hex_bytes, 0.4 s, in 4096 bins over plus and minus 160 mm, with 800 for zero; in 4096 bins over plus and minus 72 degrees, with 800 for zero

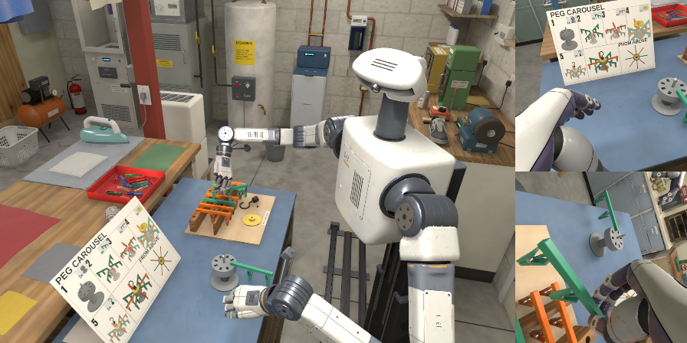R -146 835 1269, -34 94 -9, 30 2 -95, 5, tips 15 36 124, 23 57 125, 6 56 125, -10 42 56, -22 42 51. L -7 788 667, 8 87 49, 99 -1 -16, 96, tips 15 12 123, 21 -106 124, 4 -106 125, -13 -107 122, -28 -104 102. Base. Camera 1016, 0 51 86, 100 -1 0

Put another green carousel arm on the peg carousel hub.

734D2C8266F67FB5D2FFF800800800800800800800800800800800800800800800800800800800800800000800800800800800800800800800800800800800800800800800800
